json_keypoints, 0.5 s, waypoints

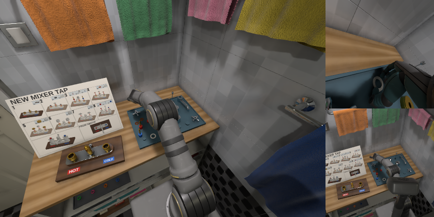R 622 -79 6, 0 0 -100, 47 -88 0, 17, tips 14 18 90, 14 59 91, 5 37 61. Base. Camera 13 122 624, 65 -32 -69, -45 -90 0
{"arm": {"points": [622.0, -79.4, 125.8, 613.6, -62.7, 5.8, 631.0, -95.7, 5.8], "thumb": [13.6, 18.0, 90.4], "index": [14.1, 58.8, 91.2], "middle": [5.5, 36.9, 60.9]}, "base": [0.0, 0.0, 0.000]}

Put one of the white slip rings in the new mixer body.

{"arm": {"points": [603.4, -44.0, 166.7, 596.5, -35.7, 46.7, 610.5, -52.1, 46.7], "thumb": [14.4, 21.2, 89.5], "index": [15.1, 54.3, 90.2], "middle": [5.5, 36.9, 56.4]}, "base": [0.1, -0.2, 0.000]}
